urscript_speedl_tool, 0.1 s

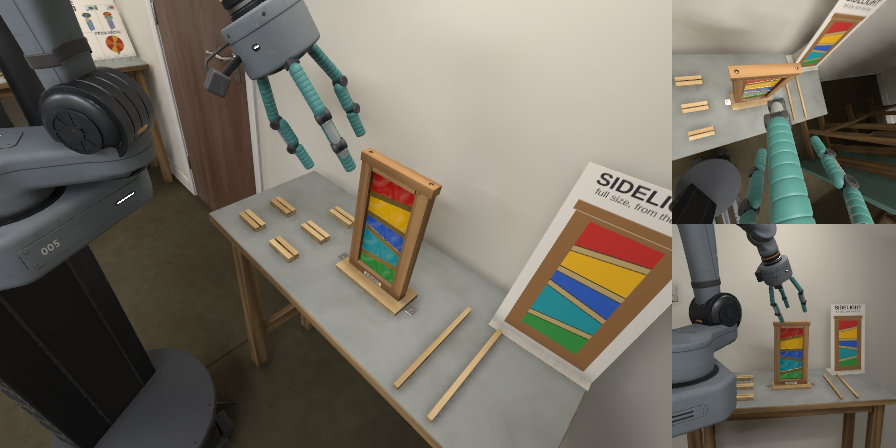R 18 231 447, 52 85 -2, 83 -51 -21, 90. Base. Camera 591, 4 63 77, 100 -7 0

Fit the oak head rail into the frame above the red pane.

halt
